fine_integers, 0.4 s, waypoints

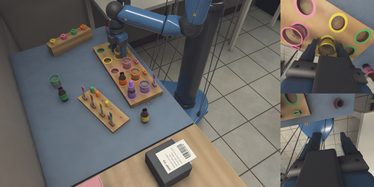R 262 -181 144, 0 0 -100, 16 -99 0, 75. L 358 26 52, 0 1 -100, 41 -91 -1, 62. Base. Camera 555 880 792, -22 -60 -77, -94 34 0
26164,-18080,14359,-31304,-2533,-20,7500,35751,2569,5246,-30664,-6564,-3,6176,0,0,0

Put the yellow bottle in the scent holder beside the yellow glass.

26162,-18080,14359,-31305,-2534,-21,7500,36212,4450,10966,-30804,-6036,-328,5776,11,-13,-1
